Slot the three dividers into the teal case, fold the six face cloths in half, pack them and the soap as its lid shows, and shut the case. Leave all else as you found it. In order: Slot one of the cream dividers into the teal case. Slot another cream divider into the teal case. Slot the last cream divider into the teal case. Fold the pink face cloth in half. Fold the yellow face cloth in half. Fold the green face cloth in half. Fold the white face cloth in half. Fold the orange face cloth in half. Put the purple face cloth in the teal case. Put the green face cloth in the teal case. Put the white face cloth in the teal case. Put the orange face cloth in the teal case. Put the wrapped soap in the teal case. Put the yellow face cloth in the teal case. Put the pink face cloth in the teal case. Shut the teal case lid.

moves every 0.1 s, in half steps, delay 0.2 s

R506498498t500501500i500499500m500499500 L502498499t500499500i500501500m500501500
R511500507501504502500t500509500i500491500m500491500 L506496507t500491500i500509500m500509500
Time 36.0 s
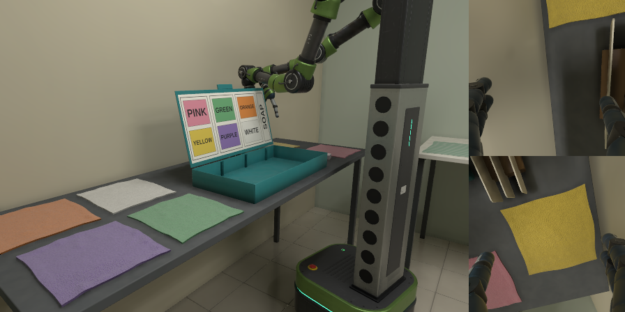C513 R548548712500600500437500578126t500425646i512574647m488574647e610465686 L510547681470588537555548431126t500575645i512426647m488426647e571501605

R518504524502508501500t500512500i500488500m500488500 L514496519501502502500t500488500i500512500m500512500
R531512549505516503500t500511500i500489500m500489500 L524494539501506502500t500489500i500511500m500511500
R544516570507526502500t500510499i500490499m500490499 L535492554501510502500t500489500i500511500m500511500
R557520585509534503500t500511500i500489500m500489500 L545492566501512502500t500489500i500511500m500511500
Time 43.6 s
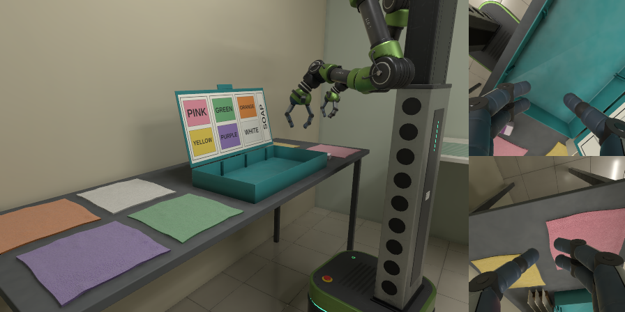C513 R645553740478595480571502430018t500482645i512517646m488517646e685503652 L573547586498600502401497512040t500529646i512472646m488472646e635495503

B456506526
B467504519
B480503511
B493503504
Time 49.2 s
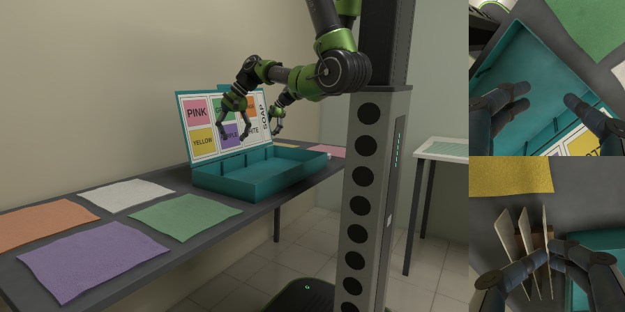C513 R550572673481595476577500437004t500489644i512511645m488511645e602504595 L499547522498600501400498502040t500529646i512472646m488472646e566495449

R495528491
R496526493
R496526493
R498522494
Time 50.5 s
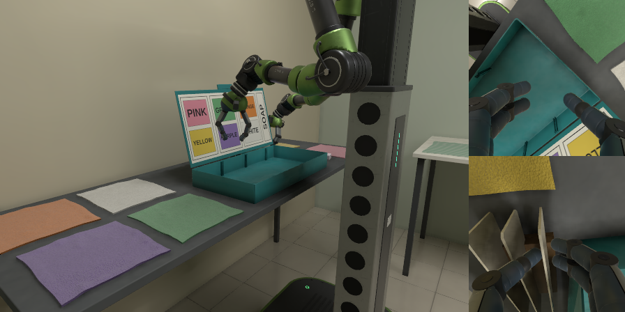C513 R548582671480595476577500436006t500488646i512511647m488511647e601504596 L499547522498600501400498502040t500529646i512472646m488472646e566495449

Rt500505500i500494500m500494500
R499496498t500510495i500492496m500492496
R501494498t500521487i500484491m500484491
R501488498t500529480i500477486m500477486
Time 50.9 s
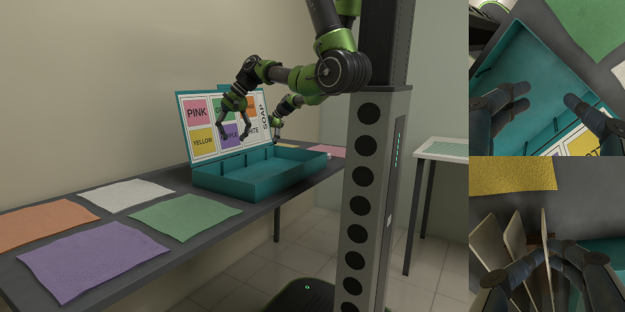C513 R548582671480595476577500436000t500491646i512507647m488507648e601504596 L499547522498600501400498502040t500529646i512472646m488472646e566495449

R502480499i500478487
R502472501i500477488m500476487
R504468501t500527483
R505466503
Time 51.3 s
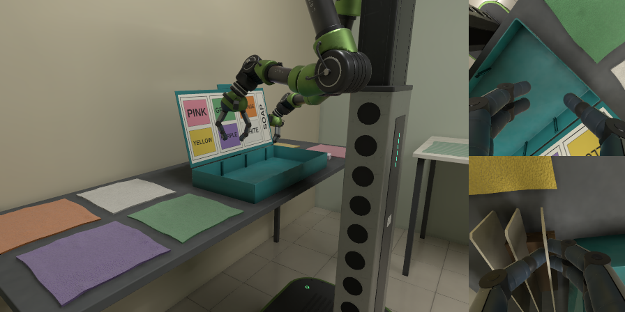C513 R548580671481595476577500436000t500493644i512507646m488507646e601504595 L499547522498600501400498502040t500529646i512472646m488472646e566495449

R505474503
R502486501
hold
hold
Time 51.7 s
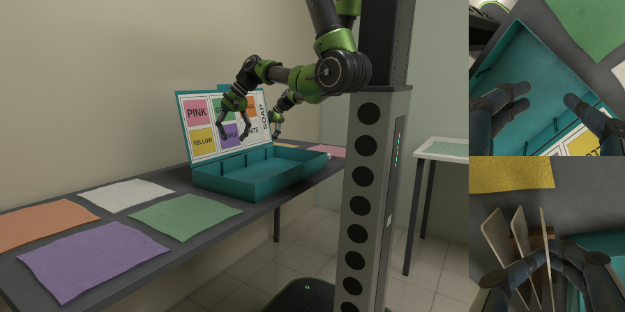C513 R548575672481595476577500436000t500493644i512507646m488507646e602504595 L499547522498600501400498502040t500529646i512472646m488472646e566495449

hold
hold
R500498500
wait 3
R502482506498498501500
R505466515496494499500
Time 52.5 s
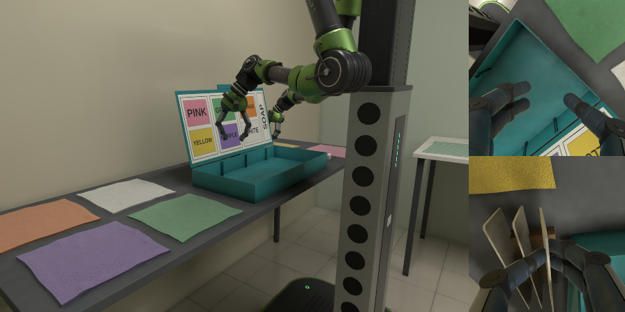C513 R548575672481595476577500436000t500493644i512507646m488507646e602504595 L499547522498600501400498502040t500529646i512472646m488472646e566495449

R513446531496494499500
R523436543496494499500
R538434551500500500500
R549442554504506501500
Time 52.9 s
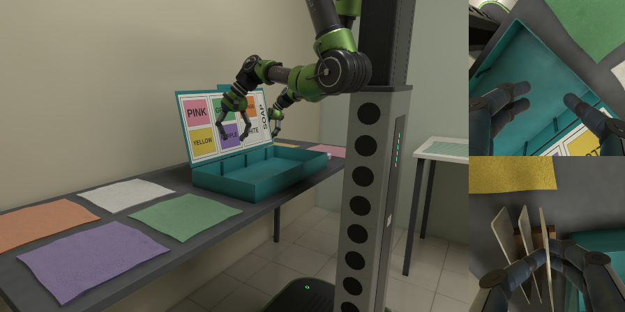C513 R549570676481595474579498438000t500493644i512507646m488507646e601503599 L499547522498600501400498502040t500529646i512472646m488472646e566495449

R558454554510514505500
R560464549515518510500
R558474541519522513500
R554482534521522515500
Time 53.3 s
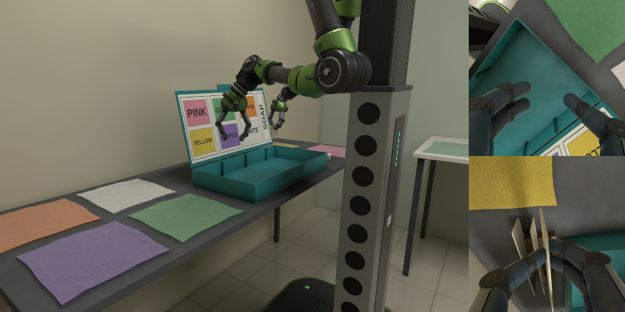C513 R558560686479595478576502435000t500493644i512507646m488507646e603502602 L499547522498600501400498502040t500529646i512472646m488472646e566495449

R546486528522522517500t500526484i500477487m500475486
R543486525522522517500
R537486520522524518500
R534486517524524518500
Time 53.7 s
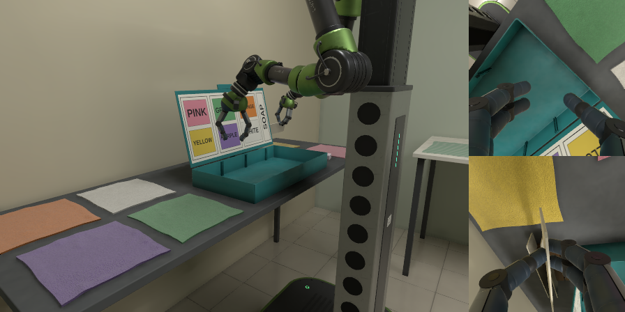C513 R566557692468595493566517427000t500493644i512507646m488507646e607504597 L499547522498600501400498502040t500529646i512472646m488472646e566495449

R526488511524522518500
R519490509524522518500
R512492505522522518500
R509494502520524517500
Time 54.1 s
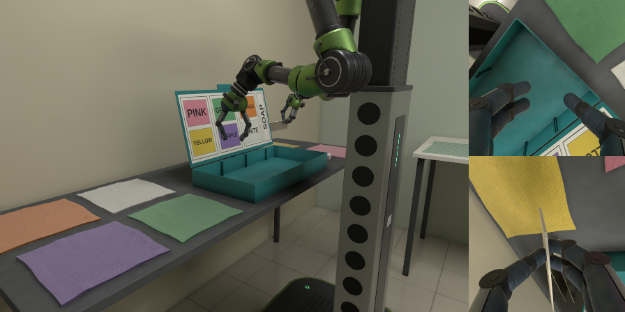C513 R571555696459590511553534422000t500493644i512507646m488507646e609506589 L499547522498600501400498502040t500529646i512472646m488472646e566495449

R510498499520526517500
R512500499518528518500
R518500499517528516500
R523500500515530514500
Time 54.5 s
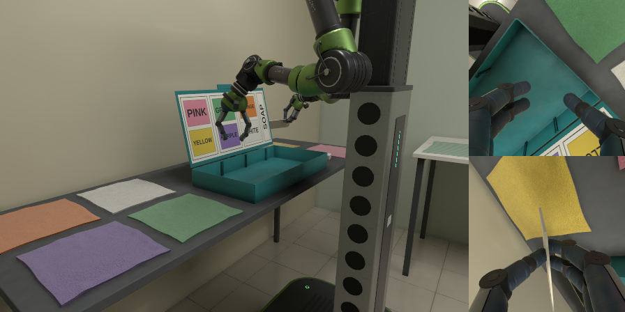C513 R573554697453584526539546421000t500493644i512507646m488507646e609507583 L499547522498600501400498502040t500529646i512472646m488472646e566495449

R529498500514530513500
R532496503512532511500
R536494502512534511500
R536492502512534511500
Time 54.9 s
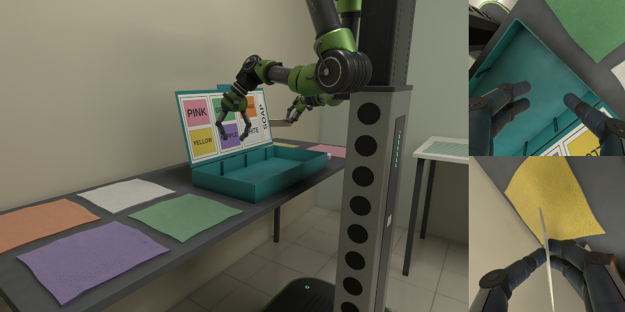C513 R577554698452576544518557420000t500493644i512507646m488507646e610507573 L499547522498600501400498502040t500529646i512472646m488472646e566495449

R529490498509534510500
R519490492507534510500
R503490482505534511500
R490492474503534512500
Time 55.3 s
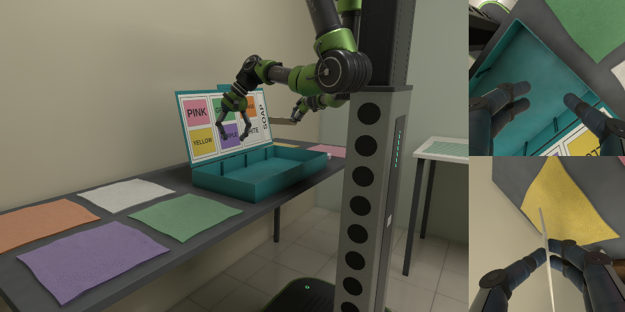C513 R583553698458570557499563422000t500493644i512507646m488507646e610507568 L499547522498600501400498502040t500529646i512472646m488472646e566495449

R478496463497534511500
R476504455490532509500
R481508456484532509500
R489514457479530508500
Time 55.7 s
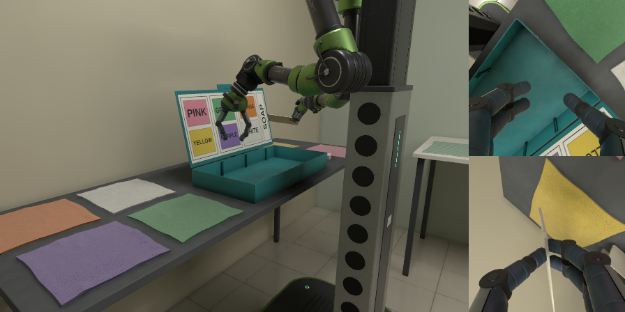C513 R581552694466567566479563425000t500493644i512507646m488507646e612506561 L499547522498600501400498502040t500529646i512472646m488472646e566495449

R500516465479528506500
R510516470479528506500
R512516476476526505500t500525485m500474485
R510514476475526505500
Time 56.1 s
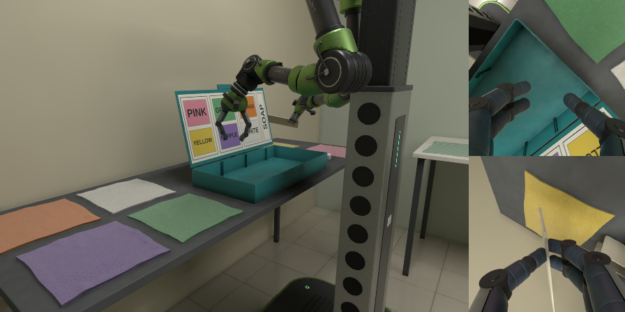C513 R580554687475573563462553424000t500493644i512507646m488507646e615506558 L499547522498600501400498502040t500529646i512472646m488472646e566495449

R503514474473522506500
R498514471471520507500
R493512471469518507500
R487508470467516508500
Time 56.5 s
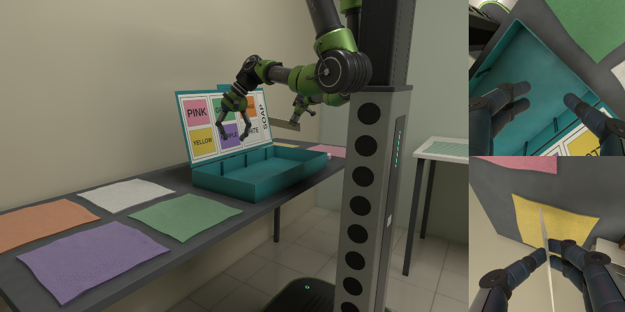C513 R581557683481582555449539423000t500493644i512506646m488507646e615506560 L499547522498600502400498502040t500529646i512472646m488472646e566495449

R483504470467514508500
R477500471467510508500
R471494473465508508500
R467490474465506510500
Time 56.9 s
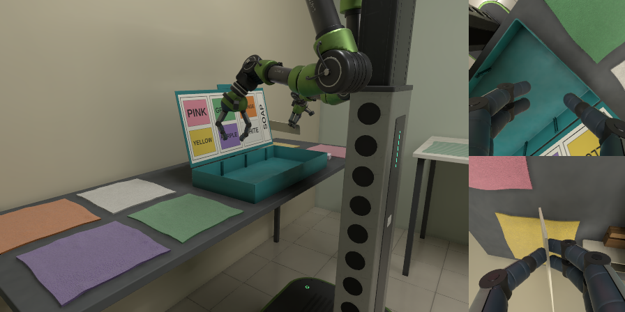C513 R579559677482590540440522423000t500493644i512507646m488507646e614507563 L499547522498600502400498502040t500529646i512472646m488472646e566495449

R471486479471504509500
R477486486479502506500
R487490491487500504500
R494494495
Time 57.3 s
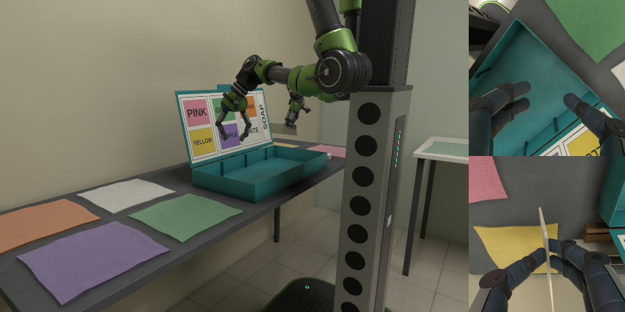C513 R574558673478595523437504422000t500493644i512507646m488507646e612507569 L499547522498600501400498502040t500529646i512472646m488472646e566495449

hold
hold
hold
hold
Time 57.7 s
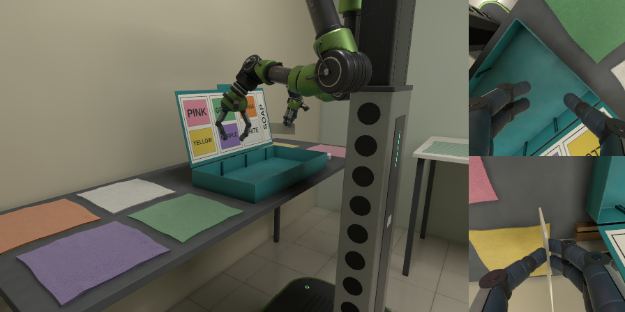C513 R572557672477595519437500422000t500493644i512507646m488507646e611507570 L499547522498600501400498502040t500529646i512472646m488472646e566495449

B493500500
R502498499502500501500 B481500500
B468500500
R510494491 B457500500
B446500500
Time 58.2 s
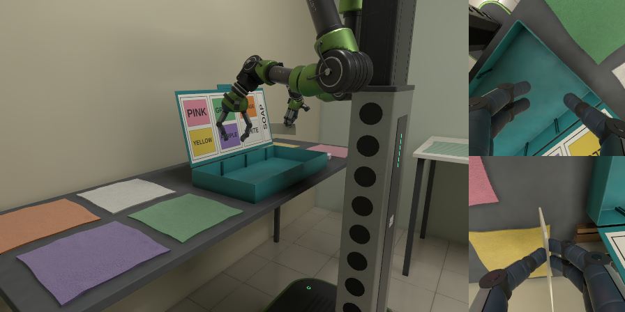C513 R575558670477596519437500422000t500493644i512507646m488507646e617507565 L502547520498600501400498502040t500529646i512472646m488472646e571495444

B439500500
B436500500
B436500500
B439500500
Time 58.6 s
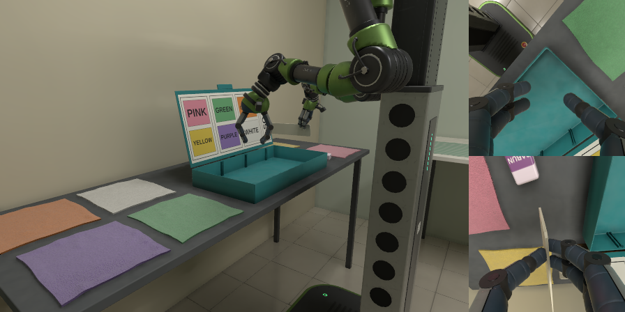C513 R595557654476595520437501422000t500493644i512507646m488507646e636507549 L522547504497600502400497502040t500529646i512472646m488472646e590495428

B444500500
B452500500
Rm500474484 B462500500
B475500500
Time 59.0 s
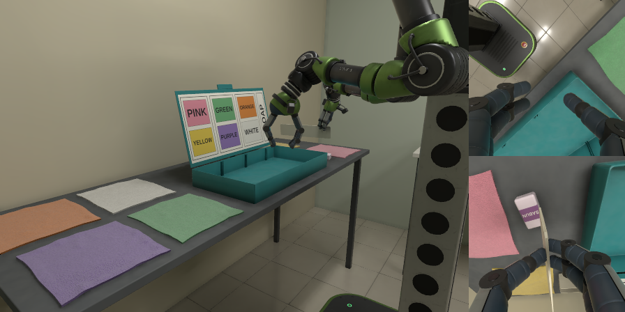C513 R615557638476595520437501422000t500493644i512507646m488507646e655507534 L541547488497600502400497502040t500529646i512472646m488472646e609495414

B488500500
B497504500
B501512500
B501523500
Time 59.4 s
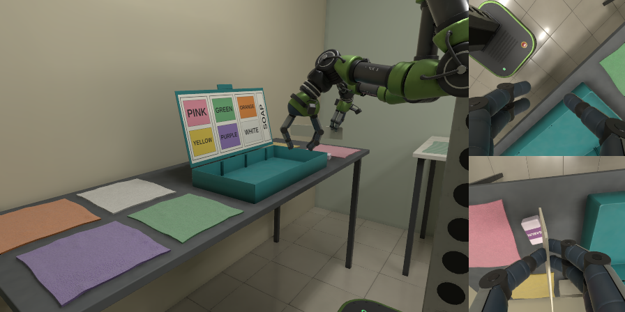C513 R622556632476595520437501422000t500493644i512507646m488507646e660507530 L549547482497600502400497502040t500529646i512472646m488472646e614496409

B501533500
B500542501
B500550501
B500556501
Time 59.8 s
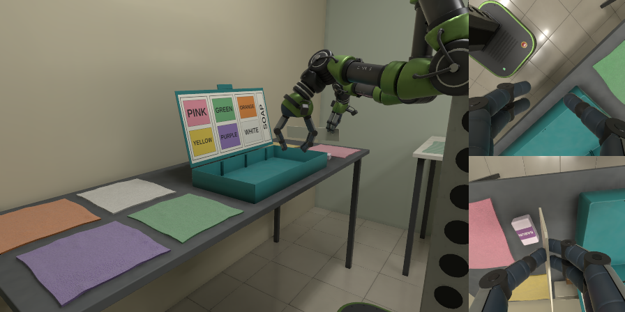C513 R614557625476595519437500422000t500493644i512507646m488507646e652507520 L541547475498600501400498502040t500529646i512472646m488472646e606495399

L498500501 B501561501
B501565501
B502567501
B501566501
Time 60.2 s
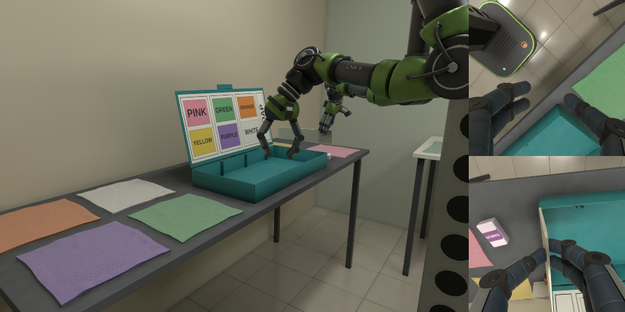C513 R598557605476595519438500422000t500493644i512507646m488507646e635507500 L526547455497600501400497501040t500529646i512472646m488472646e590495379

B501565501
B501562500
Rt500524486 B501557500
B500550501
